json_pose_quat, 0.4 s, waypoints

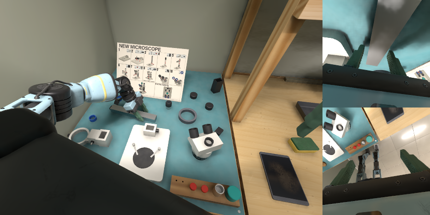R 386 -194 417, 0 0 -100, 0 -100 0, 110. L 562 350 23, 8 -47 -88, 99 14 1, 56. Base. Head 26 47. Camera 128 35 646, 61 30 -73, 43 -90 0
{"right": {"position": [0.386, -0.194, 0.417], "rotation": [0.002, -1.000, 0.000, -0.001], "gripper": 0.110}, "left": {"position": [0.562, 0.350, 0.023], "rotation": [0.187, 0.637, 0.732, -0.155], "gripper": 0.056}, "base": [0.000, 0.000, 0.000], "head": [0.449, 0.819]}

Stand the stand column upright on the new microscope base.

{"right": {"position": [0.386, -0.195, 0.417]}, "left": {"position": [0.563, 0.349, 0.018], "rotation": [0.188, 0.637, 0.732, -0.154]}}
